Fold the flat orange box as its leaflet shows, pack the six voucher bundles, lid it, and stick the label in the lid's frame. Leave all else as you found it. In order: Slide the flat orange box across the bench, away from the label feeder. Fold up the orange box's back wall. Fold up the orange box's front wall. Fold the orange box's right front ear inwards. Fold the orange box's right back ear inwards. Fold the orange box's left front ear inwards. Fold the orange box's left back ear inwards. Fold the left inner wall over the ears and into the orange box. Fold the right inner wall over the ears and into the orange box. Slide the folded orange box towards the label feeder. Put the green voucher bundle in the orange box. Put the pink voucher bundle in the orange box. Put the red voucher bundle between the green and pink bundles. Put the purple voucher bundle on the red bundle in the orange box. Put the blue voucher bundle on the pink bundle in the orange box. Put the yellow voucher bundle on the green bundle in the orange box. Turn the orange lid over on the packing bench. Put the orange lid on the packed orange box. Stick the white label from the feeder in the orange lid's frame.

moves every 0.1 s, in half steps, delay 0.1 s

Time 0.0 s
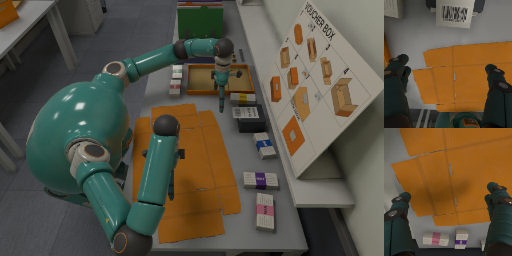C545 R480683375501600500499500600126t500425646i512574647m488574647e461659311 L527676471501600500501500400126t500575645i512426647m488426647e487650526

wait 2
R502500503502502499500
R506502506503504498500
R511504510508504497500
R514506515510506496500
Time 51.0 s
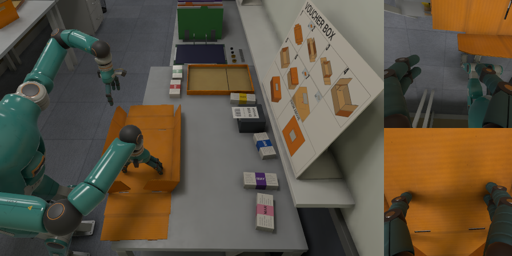C545 R448712401502599510600498500126t500427645i512571647m488572647e411662330 L404689493500600500501500400095t500557645i512444646m488444646e346642538

R502524499 L505522497
R500526500 L503540498
R499528498 L504554500
Rt500503501 L514554503
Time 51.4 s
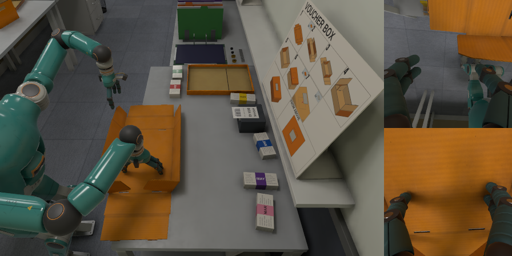C545 R448712401502599510600498500126t500426644i512571647m488571646e411662330 L405695493500600500501500400095t500557645i512444646m488444646e347642538

L527542505
Rt500503502m500498502 L548518505
L569492501
L582480488e578526484
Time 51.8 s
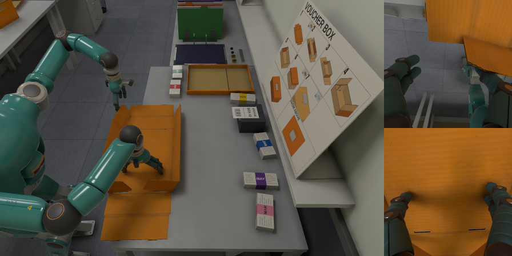C545 R448712401501599510600499500126t500427645i512571647m488572646e411663330 L412701493500600500501500400096t500557645i512444646m488444646e351644538

L583480471e586520475
L577482449e590522467
L564490433
L548500422
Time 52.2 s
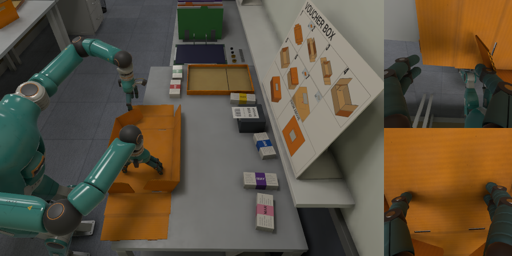C545 R448712401502599510600498500126t500427645i512571647m488572647e411663330 L428697486500600500501500400095t500557645i512444646m488444646e369649533

Rt500503501 L530506413t500501500
Rm500497501 L510514411
L492522413
L477528422
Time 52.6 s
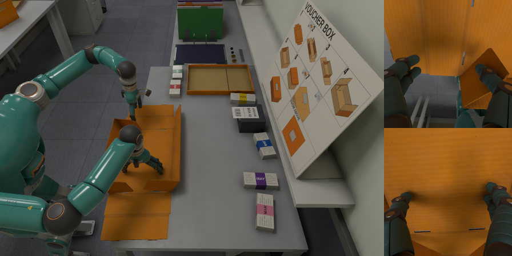C545 R448712401502599510600498500126t500427645i512571647m488572647e411663330 L433698470500600500501500400096t500557645i512444646m488444646e384654524

L467530436e520506483
L463530452
Rt500504502 L464526466
L476518480
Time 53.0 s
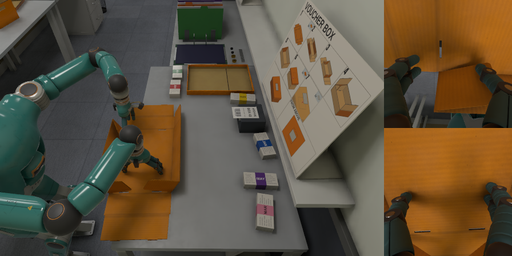C545 R448712401501599510600498500126t500427645i512571647m488572646e411663330 L425704455500600501501501400096t500557645i512444646m488444646e390656520

L490510492
L510498508
Rt500504501 L529486524
L547470548
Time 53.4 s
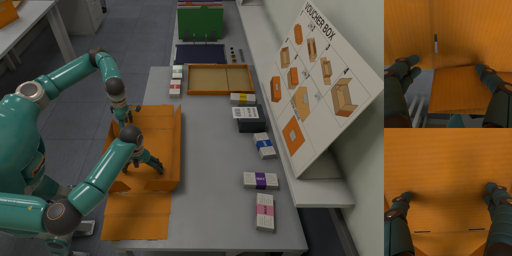C545 R448712401501599510600499500126t500427646i512571647m488572646e411663330 L424705454500600500501500400096t500557645i512444646m488444646e390656520

L553454566
L540434572
Rm500496501 L526420564
Rm500496502 L532424551501500494500
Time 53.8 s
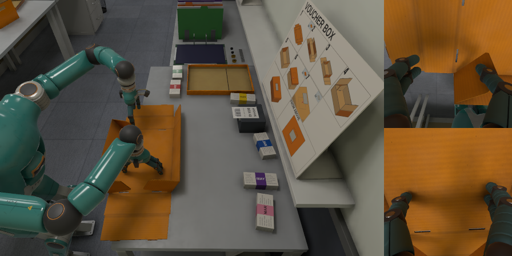C545 R448712401501599510600499500126t500427645i512571647m488572646e411663330 L433693468500600500501500400096t500557645i512444646m488444646e386653523

L550436542501500490500
L578464541500500486500e508488490
R502530499m500495502 L603490544500500481500e518496484
Rt500504502 L617504547501500478500e525506480
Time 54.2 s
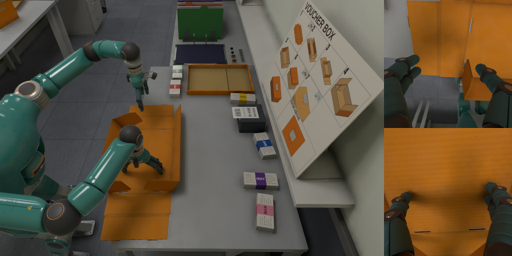C545 R448712401501599510600498500126t500427645i512571647m488572647e411663330 L445682477508600499501499400096t500557645i512444646m488444646e385649522

Rt500505502 L621508547502500477500e529508475
L622508548502500477500
L621510547502500477500
L607524542502500477500
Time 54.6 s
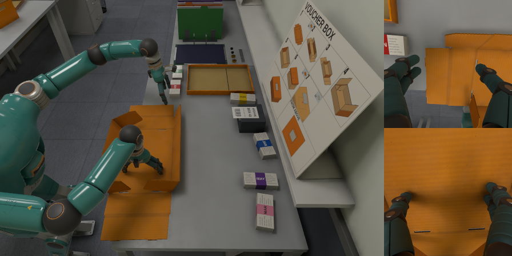C545 R448712401502599510600498500126t500427645i512571647m488572647e411662330 L470682487523597499501499400096t500557645i512444646m488444646e392650517

L588542535502500480500
L557568523501500487500
L528584511
L503578505
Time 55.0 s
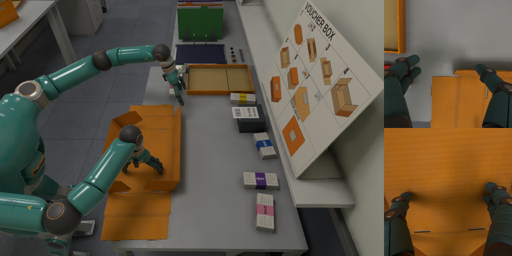C545 R448712401502599510600498500126t500427645i512571647m488572647e411662330 L486692493533594500500500400096t500557645i512444646m488444646e397655512

Rt500506501 L486556504
Rm500495501 L461526506500498504500
Rt500506502 L437506502500500512500t500499500
Rt500507502 L426488487500500514500
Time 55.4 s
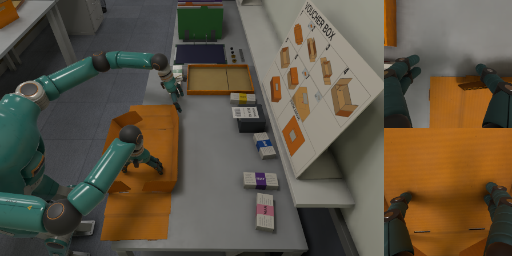C545 R448712401502599510600498500126t500427645i512571647m488572646e411662330 L480701494532595500501500400096t500558645i512444646m488444646e393659517

Rt500507503 L423484471501500516500
L430486449499502517500
Rm500494503 L444490434499502517500
Rt500507503 L462500420500500514500
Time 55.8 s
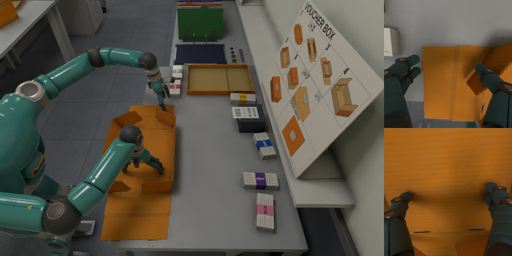C545 R448712401501599510600499500126t500427645i512571647m488572646e411662330 L464698486521598500501500400095t500557645i512444646m488444646e388657522

L478508412500500512500e533498470
Rt500507503 L499516411
L516522412499500506500
L532528423
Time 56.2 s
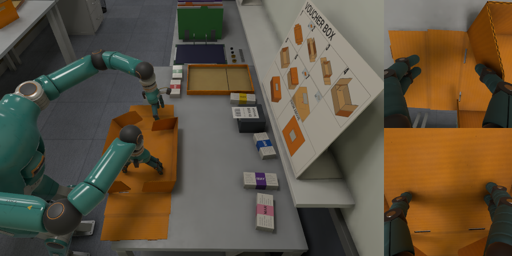C545 R448712401501599510600499500126t500427646i512571647m488572646e411662330 L460699468515599501501501400095t500556645i512444646m488444646e394657516

Rm500493503 L542528436t500501500
Rt500508502 L545528451
L541526464
L532520480
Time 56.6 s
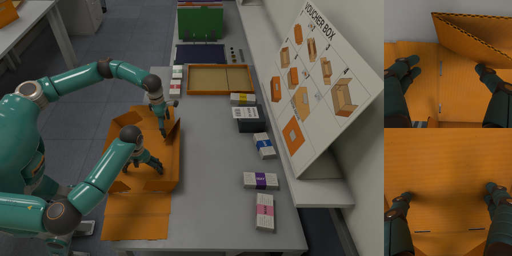C545 R448712401501599510600499500126t500427646i512571647m488572647e411662330 L467705455513599500501500400095t500556645i512444646m488444646e403660504

L519512493t500501500
L497500507
Rm500492502 L478490521
Rt500508502 L459474544
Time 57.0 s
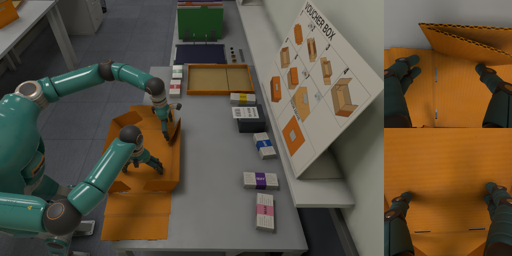C545 R448712401501599510600498500126t500427645i512571647m488572647e411662330 L469706454514599500501500400096t500557645i512444646m488444646e405661501

L451458564
L461438569
Rm500492503 L476422567498500501500
L478420559488502503500
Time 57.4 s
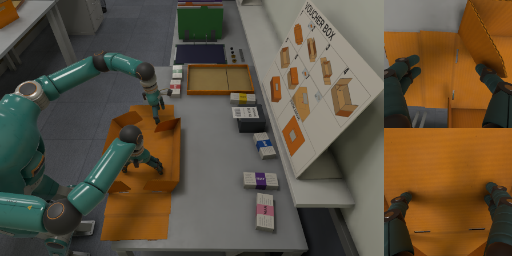C545 R448712401501599510600499500126t500427645i512571647m488572646e411662330 L460695467515599500501500400096t500557645i512444646m488444646e397657512

Rm500491503 L467430556478502507500
L443452567463502509500
Rt500509503 L421476578453502511500
L409490585448504511500e371486581
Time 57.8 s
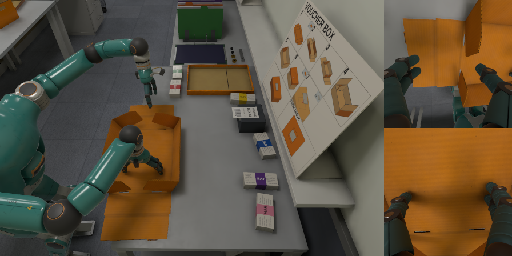C545 R448712401502599510600498500126t500427645i512571647m488572646e411662330 L449681480510597480500479402096t500557645i512444646m488444646e385652523

L407498585448504511500
Rm500491504 L414518578455502512500
L429542568468502509500
Rt500509504m500490504 L445572558480502506500
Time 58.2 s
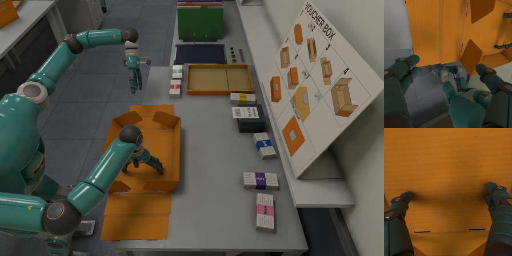C545 R448712401501599510600499500126t500427645i512571647m488572646e411663330 L431682495503587451500451413096t500557645i512444646m488444646e359648537

L460586546
L474576533
Rm500490503 L483554522
Rt500509503 L493528511
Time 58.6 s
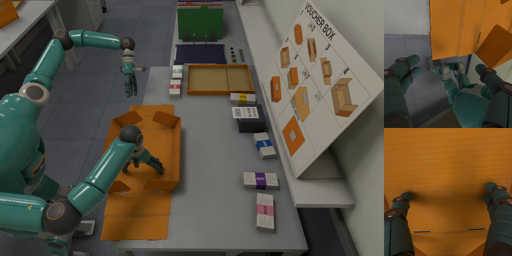C545 R448712401501599510600499500126t500427646i512571647m488572647e411662330 L421698505501582443500443418096t500557645i512444646m488444646e347644539

L499510503
Rm500490503
Rt500509502
hold
hold
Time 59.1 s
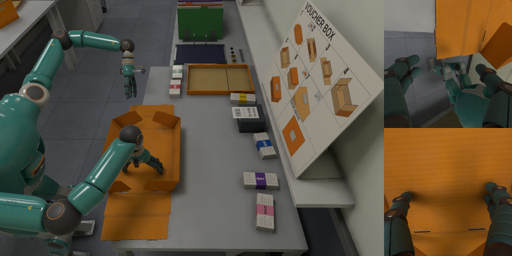C545 R448712401501599510600498500126t500427646i512571647m488572647e411662330 L420700506500582443500443418096t500557645i512444646m488444646e346643539

Rm500489503 L504502500
L507504500
hold
hold
hold
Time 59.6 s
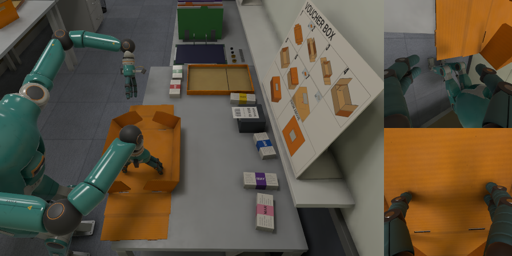C545 R448712401502599510600498500126t500427645i512571647m488572646e411662330 L421700506500582443500443418096t500557645i512444646m488444646e347643539

L502514499t500491500i500509500m500509500
L501528497t500488500i500512500m500512500
L503546493t500489500i500512500m500512500
Rt500510503m500488503 L504558488t500494500i500512500m500512500
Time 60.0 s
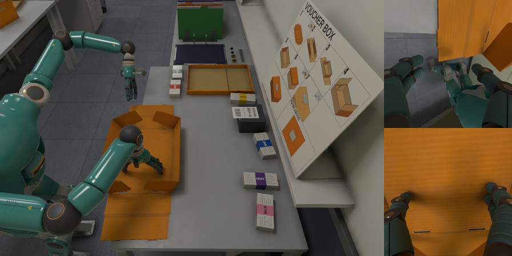C545 R448712401502599510600498500126t500427645i512571647m488572646e411662330 L420704506501582443500443418078t500548646i512453646m488453646e347644539

L503554475t500496500i500505500m500510500
L501538464t500496500i500505500m500505500
Rt500510504m500488504 L502512458t500493500i500505500m500504500
L505486459t500498500i500503500
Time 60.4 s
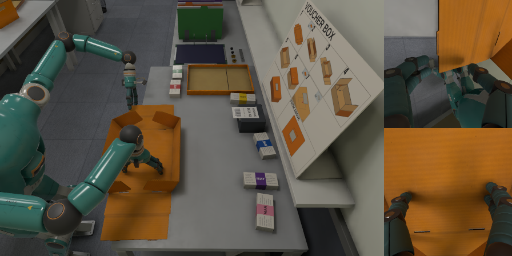C545 R448712401501599510600499500126t500427645i512571647m488572646e411663330 L420713499500582443500443418064t500543646i512461646m488463646e349646539

L506458465t500487498i500511498m500512498
L507438474t500497500i500502500m500502500
Rt500510503 L512426474t500487498i500509499m500509499
Rm500488504 L519424469t500502501i500497501m500495501
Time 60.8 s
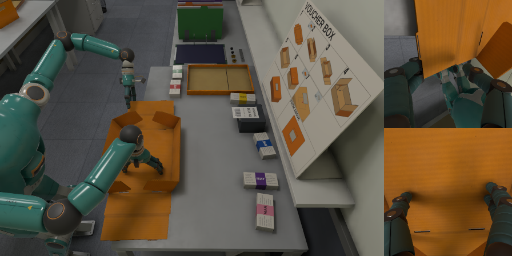C545 R448712401501599510600499500126t500427646i512571647m488572646e411662330 L421703493501582443500443418050t500534645i512467646m488468646e348645539

L524428463i500496501
L530434458t500506501m500494501
Rm500487505 L537440446506500501500i500498500m500497500
L543448437513500501500e575520481
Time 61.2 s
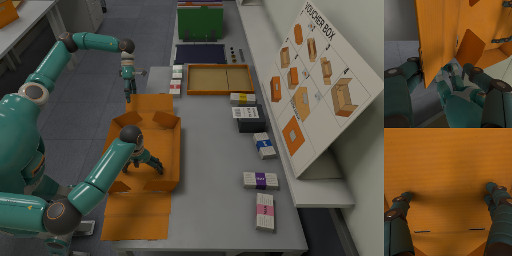C545 R448712401501599510600499500126t500427646i512571647m488572646e411663330 L426688485501583444501444417056t500536646i512463647m488462647e353646538

L551458430519500500500m500501500
Rt500509502m500487504 L558464423523500500500i500503500m500502500
L560476419527500502500m500503500
L559482421529500501500i500504500m500504500
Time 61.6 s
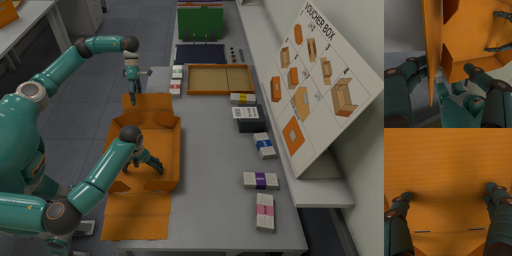C545 R448712401502599510600498500126t500427645i512571647m488572647e411662330 L436679470500590457501457410058t500536646i512462647m488462647e372651532

Rt500509503 L550488421526500500500m500504499
Rm500487503 L538494429522500501500i500504499
L523500450514500500500m500503499
Rm500487503 L512504471509502499500
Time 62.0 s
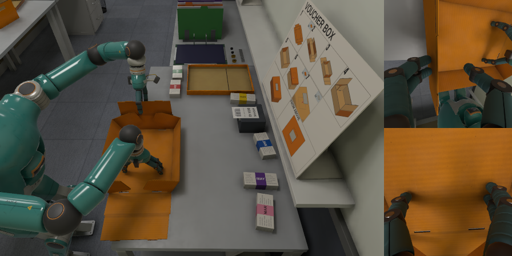C545 R448712401502599510600498500126t500426645i512571647m488571647e411662330 L445676455500596474501474404055t500536646i512465647m488464646e392650516

R499530498 L506504491502502499500m500502500
L505504508497500499500
L505506537488500500500
L503510564478500499500
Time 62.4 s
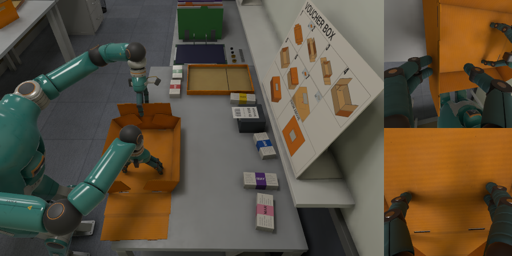C545 R448712401502599510600498500126t500427645i512571647m488572646e411662330 L446676454500597474500474403053t500536646i512466646m488466646e394650513

R499524498t500510504 L501514589471500499500e434510565
R499514498 L501518603467500500500m500500501
R500488500t500510503 L502520598469500500500i500499501
R501452502 L501520584474500500500m500499500
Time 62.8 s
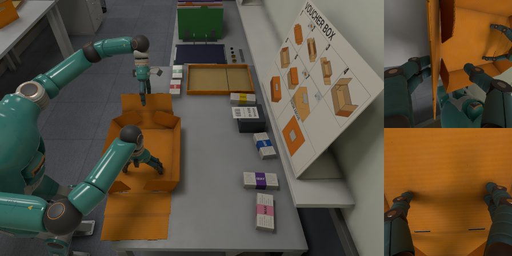C545 R448712401501599510600499501126t500428646i512571647m488572646e411662330 L446678470501590457500457410053t500536646i512466646m488466646e382652526

R500412504t500501500m500497501 L499520569481500500500
R499390503503500501500t500494498m500508498 L498520560486498500500
R500396496510498501500t500492497m500510497 L498520558488498500500
R500412488521496499500m500508498 L500518557488500500500
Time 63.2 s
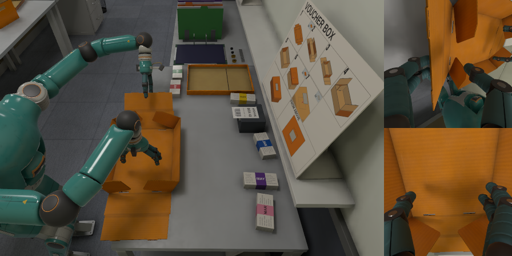C545 R448693402500599512600500501119t500432647i512571647m488565649e411655332 L446683487501581442501442419054t500536646i512465647m488465647e374655531

R500442474541496498500t500497499 L499514555488500500500
R500468462560494498500m500502499 L499512555490500499500
R501488452573492496500 L499512555491500501500
R501496450581492497500 L501518554491500501500
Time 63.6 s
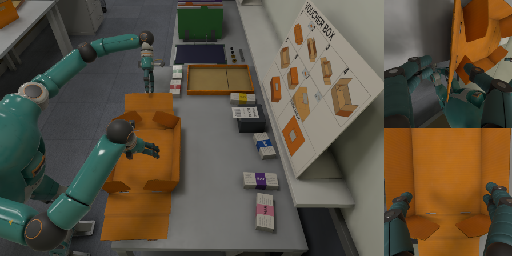C545 R448683398500592538600498504126t500428646i512571647m488571647e408656318 L446685498501577436501436423054t500536646i512465647m488465647e372657533

R501504452582494498500 L499526548491500501500
R499508458582496498500e434606418 L498534542491500501500
R500514462579498498500 L498542534490500499500
R500516467573500499500 L500544523493500500500
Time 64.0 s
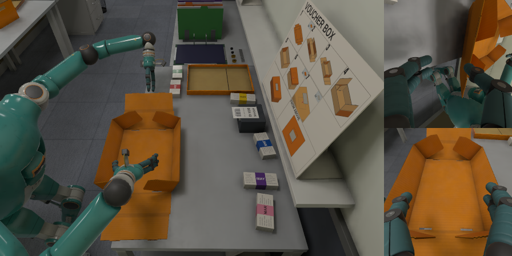C545 R447682388499550587599492506126t500428646i512571647m488571646e395677295 L445691509501571430501430429054t500536646i512465647m488465647e373660533

R500516477558502502500 L501536513496500500500
R500512486539502502500 L500524507496500500500
R500506493519500500500 L499512503
hold
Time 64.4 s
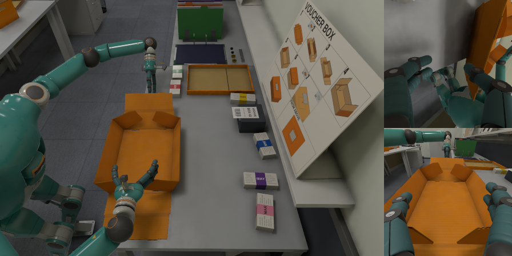C545 R447684384500515599600490502126t500428646i512571647m488571646e385696291 L445698512501568427501427432054t500536646i512465647m488465647e373663533

L500502500
hold
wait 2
R498500501 L498498501
L497498499
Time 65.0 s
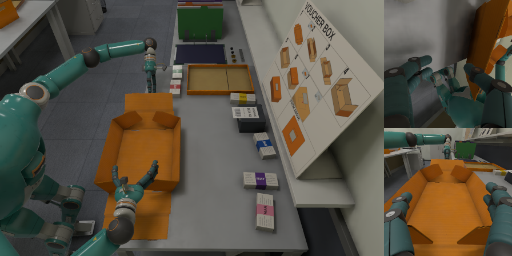C545 R447684384499514599600490502126t500428646i512571647m488571646e385698291 L445698512501568427501427432054t500536646i512465647m488465647e373663533

hold
hold
hold
R498506501t500509500i500492500m500491500
R497512502t500512500i500488500m500487500
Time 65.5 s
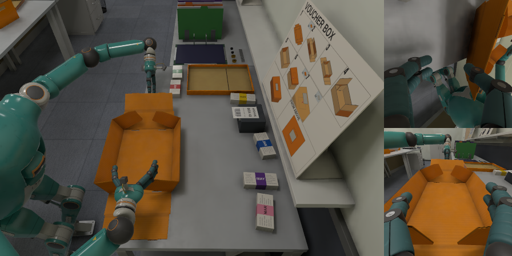C545 R447684384499514599600490502126t500428646i512571647m488571646e385698291 L445698512501568427501427432054t500536646i512465647m488465647e373663533

R497520502t500511500i500489500m500488500
R498526504t500508500i500496500m500495500
R499526506i500496500m500497500
R501524506t500501502i500494501m500493501
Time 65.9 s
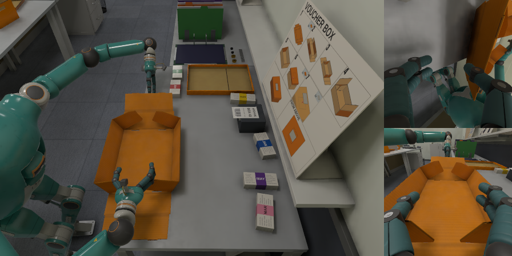C545 R446688385499514599600490502100t500442646i512559647m488558647e384700292 L445698512501568427501427432054t500536646i512465647m488465647e373663533

R501528506t500514502i500483501m500482501
R500530507t500530498i500472499m500473499
R501532506501500502500t500530496i500476498
R501536506t500515496i500491499m500494499
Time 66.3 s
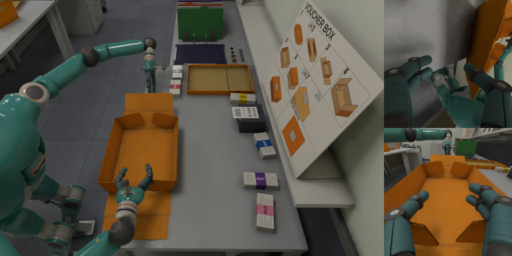C545 R446691386499514599599490502067t500457648i512543648m488540647e383702292 L445698512501568427501427432054t500536646i512465647m488465647e373663533

R503528505t500495500i500506501m500508501
R502518503t500484501i500514501m500515501
Rt500482502i500514501m500515501
Rt500484501i500511500m500512500
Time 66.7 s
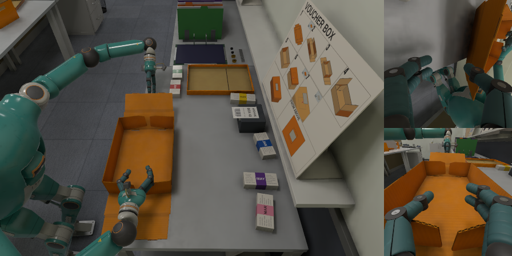C545 R447695387499514599600490502060t500464646i512541647m488540647e383704294 L445698512501568427501427432054t500536646i512465647m488465647e373663533

Rt500488500i500508500m500509500
Rt500491499i500506499m500506499
Rt500493499m500505499
Rt500494499i500503499
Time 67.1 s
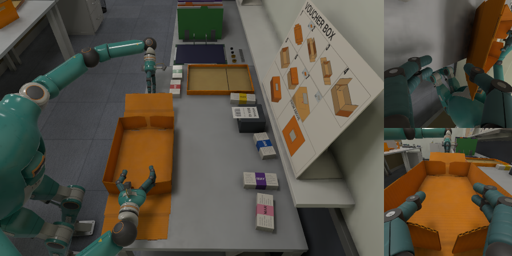C545 R447695387499514599600491502083t500451646i512551647m488550647e383703294 L445698512501568427501427432054t500536646i512465647m488465647e373663533

Ri500502500m500503500
Rt500496500i500502500m500503500
hold
R498512501t500497500i500501500 L500500496
L497498488496500500500
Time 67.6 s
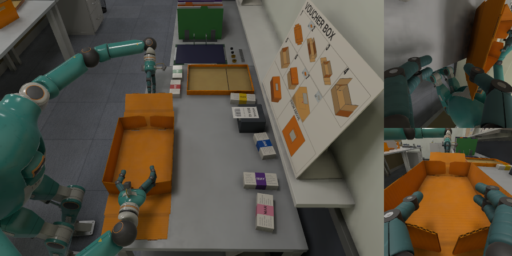C545 R447695387499515599600491502090t500447646i512554647m488553647e383703294 L445698512501568427501427432054t500536646i512465647m488465647e373663533

Ri500501500 L497492473493500500500
R498514501 L497486454493500500500
Rt500498499 L499478439494500499500
L500470432
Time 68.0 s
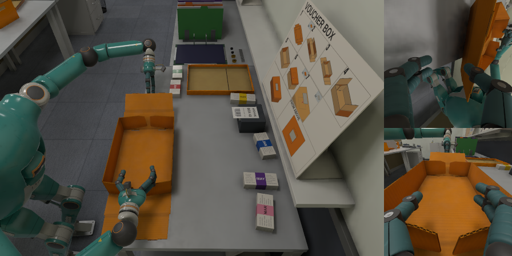C545 R447695387499515599600491502091t500446646i512555647m488554647e383703294 L444696506501565424501424435054t500536646i512465647m488465647e371663534

R499514503 L502464423e491478501
L503462418
L502466416498500501500
R498514501 L503476415
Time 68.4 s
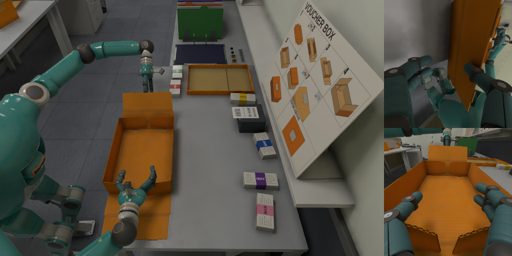C545 R447695387499515599600491502091t500446646i512555647m488554647e384703294 L444689490501565424500424435054t500536646i512465647m488465647e369659535

L503488418
L504502420
L503514425504500500500
L502522435514500500500
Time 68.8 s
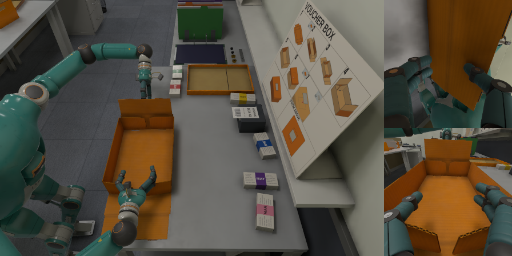C545 R447695387499515599600491502091t500446646i512555647m488554647e384703294 L444686472501564423501423436054t500536645i512465647m488465647e372659533

L501528445527500502500
L501536452542500502500
L499538465550502501500
Re494510501 L500534474557502500500e549482462
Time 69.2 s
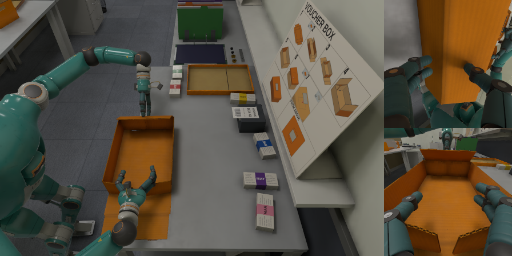C545 R447695387499515599600491502091t500446646i512555647m488554647e384703294 L445692461501577437501437423054t500536645i512465647m488465647e378660530

L501532483559500500500
L501534487560500502500
L500540493556500503500
L500546500548500501500t500501500
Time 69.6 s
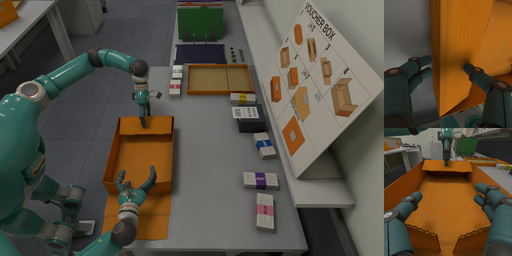C545 R447695387499515599600491502091t500446646i512555647m488554647e383703294 L444698457500596473501473404054t500536645i512465647m488465646e389657521

L500548507536500501500
L500538512522500501500
L502526511513500501500t500500501
L501514509t500499501
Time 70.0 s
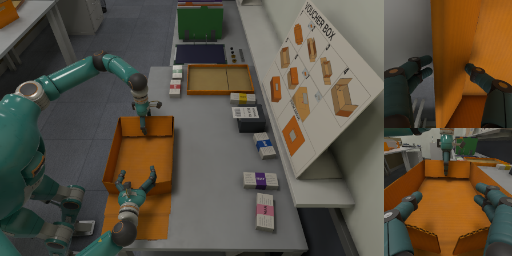C545 R447695387499515599600491502091t500446646i512555647m488554647e383703294 L445706458501600497501497400056t500538645i512465647m488465646e395658515

hold
L500504504t500497500
hold
Lt500499500i500505500m500505500
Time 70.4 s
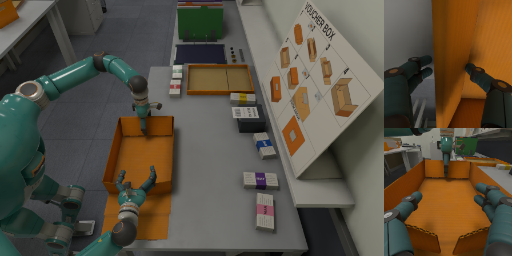C545 R447695387499515599600491502091t500446646i512555647m488554647e383703294 L445707458500600500501500400056t500538646i512465647m488465646e395658514

L501506502t500500499
L500510500i500506500m500505500
L502512499i500506500m500505500
L502512499i500506499m500505500
